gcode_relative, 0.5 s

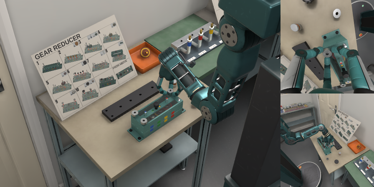R 435 -40 96, -1 0 -100, -72 69 0, 27, tips 0 -22 152, 19 11 152, -19 11 152. Base. Camera -499 666 1243, 61 -36 -71, -52 -85 -1

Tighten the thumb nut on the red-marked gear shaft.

G91 G1 X-0.7 Y-0.1 Z-0.2 A0.0 B0.3 C-10.2 S6.0
M100 (thumb) 0.0 15.3 -6.2
M100 (index) -18.7 -10.3 -8.3
M100 (middle) 18.1 -11.6 -8.4
